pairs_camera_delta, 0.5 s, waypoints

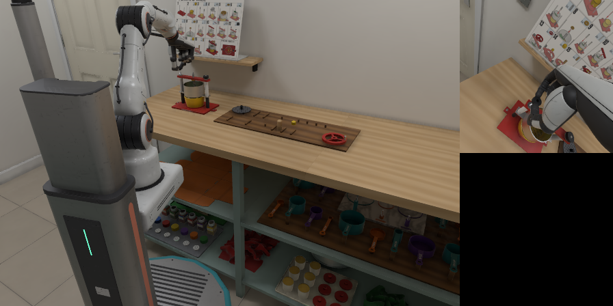R -252 -424 1737, 4 86 51, 36 -48 80, 10, tips 24 44 154, 25 86 156, 9 64 89, -14 61 79, -31 60 72. Base. Camera 1495, -3 -88 -48

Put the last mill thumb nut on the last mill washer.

position x=+3 y=+8 z=+3 rotation rx=-0.3 ry=+0.2 rz=-0.5 grip=-10 thumb thumb_x=+1 thumb_y=+4 thumb_z=-1 index index_x=+1 index_y=-5 index_z=-2 middle middle_x=+0 middle_y=+0 middle_z=+0 ring ring_x=+0 ring_y=+0 ring_z=+0 little little_x=+1 little_y=+0 little_z=+0 | base forward=+0 left=+0 turn_left=+0.0
